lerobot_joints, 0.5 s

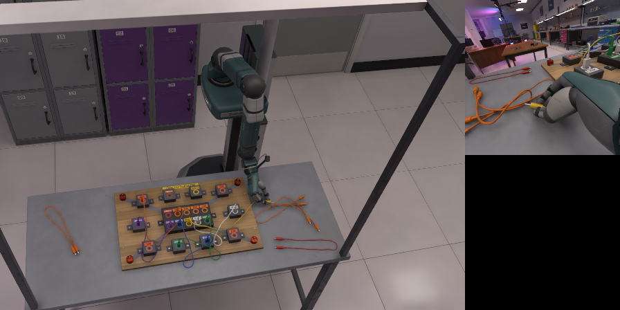R joints -95 62 116 -57 63, -25 556 14, -58 49 -65, 65 76 0, 1, tips 14 35 124, 17 57 125, 6 45 63. Torso joints 744. Base. Camera 619 1688 1846, -24 -59 -77, -96 25 10
{"j1.pos": -95.0, "j2.pos": 62.2, "j3.pos": 116.5, "j4.pos": -57.2, "j5.pos": 62.7, "grip.pos": 1, "thumb_x.pos": 14.3, "thumb_y.pos": 35.5, "thumb_z.pos": 123.6, "index_x.pos": 16.8, "index_y.pos": 56.8, "index_z.pos": 125.1, "middle_x.pos": 6.1, "middle_y.pos": 45.5, "middle_z.pos": 62.8, "t1.pos": 743.7, "forward.pos": 0.0, "left.pos": 0.0, "turn_left.pos": 0.0}

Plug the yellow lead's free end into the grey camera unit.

{"j1.pos": -95.4, "j2.pos": 72.7, "j3.pos": 112.1, "j4.pos": -76.4, "j5.pos": 75.7, "grip.pos": 0, "thumb_x.pos": 16.5, "thumb_y.pos": 45.1, "thumb_z.pos": 120.6, "index_x.pos": 18.0, "index_y.pos": 47.1, "index_z.pos": 121.8, "middle_x.pos": 6.1, "middle_y.pos": 45.5, "middle_z.pos": 62.7, "t1.pos": 743.6, "forward.pos": 0.0, "left.pos": 0.0, "turn_left.pos": 0.0}
